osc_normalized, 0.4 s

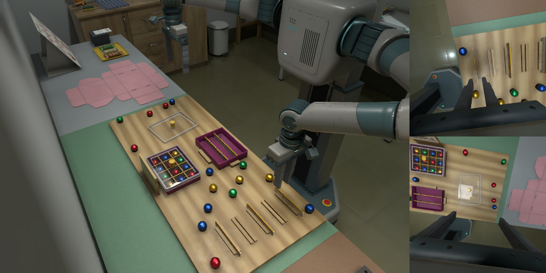R 499 -295 267, 0 0 -100, 0 -100 0, 128. L 452 297 85, 0 0 -100, 100 0 0, 26. Base. Camera 965 698 791, -39 -66 -64, -85 53 -3

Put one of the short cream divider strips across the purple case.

[0.002, 0.003, 0.000, 0.000, 0.000, 0.000, -1.00, -0.006, 0.130, -0.122, 0.000, 0.000, 0.000, 0.59, 0.000, 0.000, 0.000]
